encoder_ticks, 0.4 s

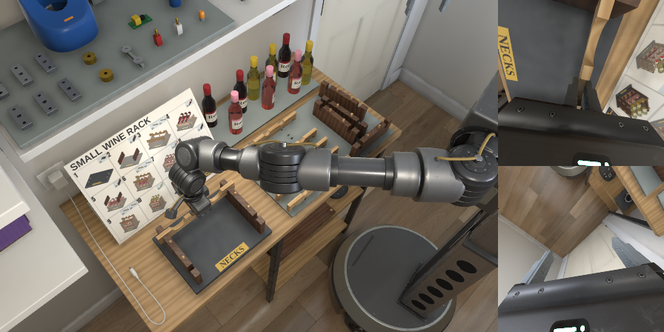R joints 142 54 -141 119 -71 21 -172, 431 -420 291, 0 0 -100, 68 74 0, 110. L joints 87 36 -129 34 -62 32 -3, 609 551 74, 0 -3 -100, 98 -18 0, 12. Torso joints 874. Base. Camera 135 903 1216, 34 -42 -84, -78 -62 0
3659,2660,438,3403,1242,2288,95,110,3041,2456,584,2439,1338,2417,2010,12,874,0,0,2048

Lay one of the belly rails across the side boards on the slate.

3659,2661,438,3403,1242,2288,95,110,3042,2462,600,2463,1336,2386,2021,11,874,0,0,2048
